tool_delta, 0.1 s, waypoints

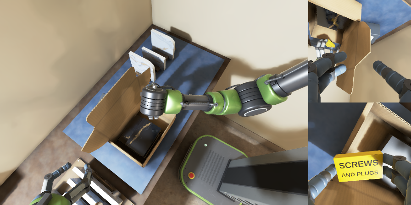R -29 649 271, -3 100 2, 2 2 -100, 70, tips 0 -44 145, 12 42 146, -12 43 147. L -250 503 12, 12 63 77, -99 -1 16, 43, tips 0 31 145, 12 -30 147, -12 -30 147. Base. Camera 795, -4 91 41, 100 4 0

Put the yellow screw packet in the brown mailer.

R459589532498504484485t500510499i500490499m500492499 L499500500500500500499t500500500i500500500m500500500 B500500500
